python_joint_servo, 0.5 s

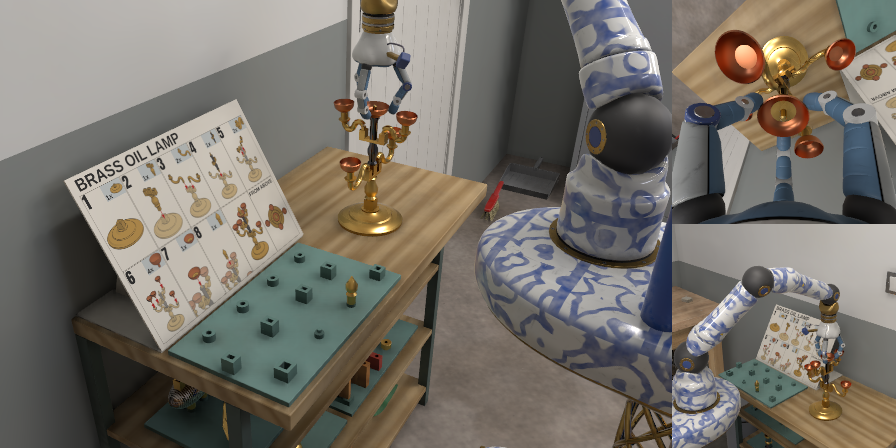R joints 41 37 40 87 -26 65 -30, 555 -121 254, 0 0 -100, 82 57 0, 51, tips 0 -34 146, 28 16 146, -29 17 146. Torso joints 541. Base. Camera -131 945 712, 51 -70 -49, -80 -59 1
arm.servo_j([0.708, 0.654, 0.701, 1.515, -0.450, 1.137, -0.530])
arm.gripper.move(0.051)
arm.move_thumb(0.000, -0.034, 0.146)
arm.move_index(0.028, 0.016, 0.146)
arm.move_middle(-0.029, 0.017, 0.146)
torso.move(0.541)
base.move(0.000, 0.000, 0.000)

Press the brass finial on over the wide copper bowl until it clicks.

arm.servo_j([0.757, 0.588, 0.757, 1.553, -0.451, 1.122, -0.518])
arm.gripper.move(0.067)
arm.move_thumb(0.000, -0.041, 0.146)
arm.move_index(0.036, 0.021, 0.146)
arm.move_middle(-0.036, 0.021, 0.146)
